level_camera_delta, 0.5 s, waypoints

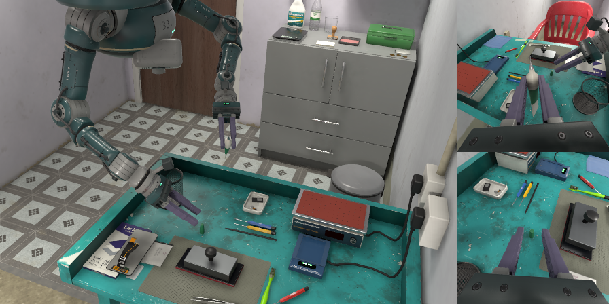R -64 737 871, 77 63 -5, -6 0 -100, 34. L 22 608 1038, 6 47 -88, -100 0 -7, 19. Camera 1497, 2 52 85, 100 -4 0

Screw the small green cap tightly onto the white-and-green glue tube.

R518535500 L500500500500500500493
